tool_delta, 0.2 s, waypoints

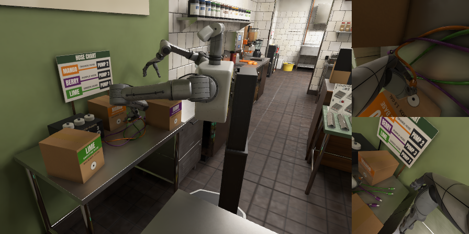R -182 368 1610, 0 100 0, -96 0 28, 104, tips 9 -10 133, 25 112 135, 7 113 135, -11 113 131. L -346 649 1372, -74 68 4, -50 -51 -70, 8, tips 16 -33 135, 17 -64 136, 7 -49 67, -11 -47 60. Base. Camera 709, 1 41 91, 100 -2 0

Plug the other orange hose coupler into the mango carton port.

R501500500500500500500 L500513517504494505492t503481495i503517494m500500500r500500500 B500500500
